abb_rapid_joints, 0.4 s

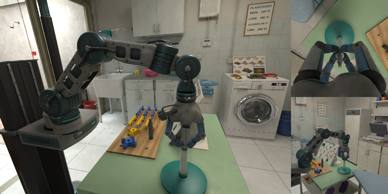R joints 33 -35 39 71 -1 70 -92, 672 -76 160, 0 0 -100, -8 100 0, 18, tips 0 -17 155, 18 0 155, 0 19 156, -18 0 156. Torso joints 593. Base. Camera 676 -520 471, -28 91 -30, 96 28 -5
MoveAbsJ [33.1,-34.7,38.8,71.3,-0.7,70.0,-92.5], vmax, fine, tool0;
g_MoveTo 17.6;
Set_thumb [0.0,-17.2,154.6];
Set_index [18.0,0.0,155.5];
Set_middle [0.0,19.4,156.3];
Set_ring [-18.3,0.0,155.8];
Set_torso [592.7];
Set_base [0.0,0.0,0.0];

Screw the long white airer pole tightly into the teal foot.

MoveAbsJ [30.0,-30.5,37.7,73.1,-0.8,69.1,-44.5], vmax, fine, tool0;
g_MoveTo 3.1;
Set_thumb [0.0,-1.4,145.7];
Set_index [-10.9,0.0,136.5];
Set_middle [0.0,-11.3,136.4];
Set_ring [10.3,0.0,137.0];
Set_base [0.1,0.0,0.0];
